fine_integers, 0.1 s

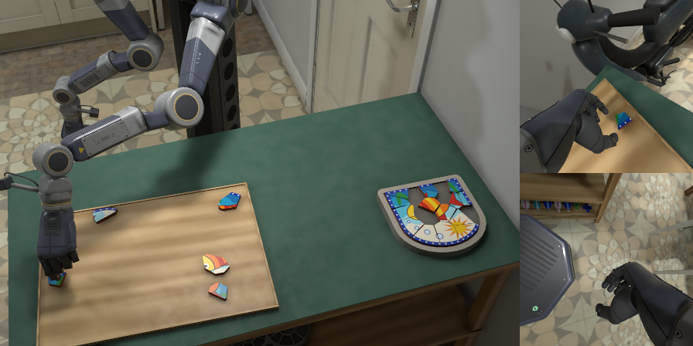R 171 -295 544, -56 0 -83, 83 0 -56, 32, tips 15 23 124, 21 70 125, 4 70 125, -12 70 122, -28 73 109. L 730 174 881, -1 -1 -100, -87 -50 1, 26, tips 15 -19 124, 16 -75 125, 6 -43 74, -10 -40 66, -21 -39 59. Base. Camera 1174 929 1984, -59 -34 -74, -49 87 -2
17141,-29489,54400,-18837,-18783,5823,3154,1496,2328,12424,2095,6992,12547,407,6971,12537,-1244,7006,12177,-2761,7263,10936,73020,17360,88062,27111,-15715,-27,2571,1517,-1852,12406,1556,-7512,12513,613,-4334,7392,-971,-4024,6588,-2089,-3882,5924,0,0,0

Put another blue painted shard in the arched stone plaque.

17131,-29472,54417,-18853,-18788,5832,3147,1503,2273,12445,2092,6998,12545,407,6965,12540,-1246,7000,12180,-2754,7248,10935,74256,16274,87792,26858,-16189,120,2548,1527,-1829,12407,1556,-7516,12511,657,-4341,7373,-976,-4033,6571,-2062,-3872,5918,9,-4,3
